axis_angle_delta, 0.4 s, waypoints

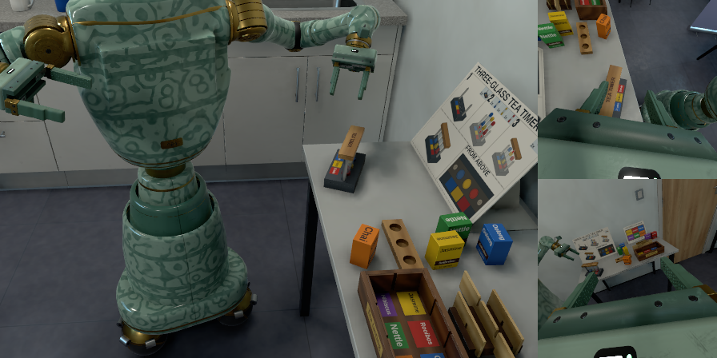R 416 -216 406, 47 86 -22, 87 -49 -5, 110. L 277 451 235, 53 -48 -70, -67 -74 0, 64. Base. Camera 1286 -210 808, -74 32 -59, 39 92 1

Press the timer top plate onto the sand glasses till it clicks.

done
